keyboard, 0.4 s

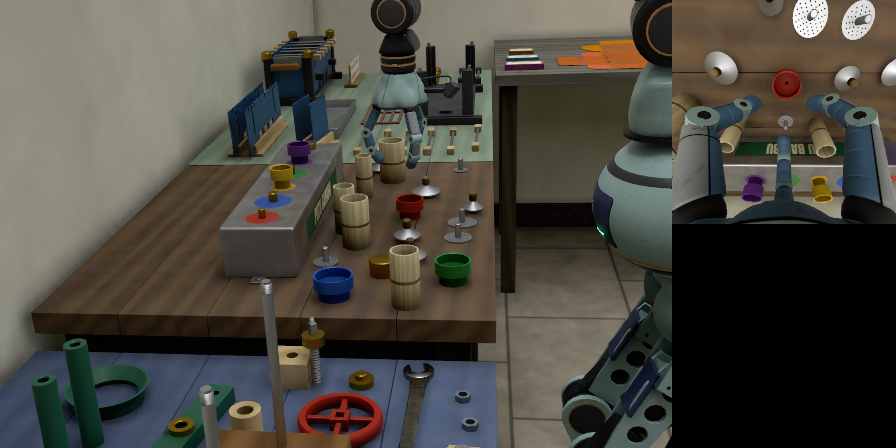R 88 438 1487, 0 100 0, -63 0 -78, 60, tips 0 -38 146, 33 19 146, -33 19 147. Base. Camera 1352, -2 35 94, 100 6 0

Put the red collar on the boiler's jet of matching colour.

> d11 f9 s5
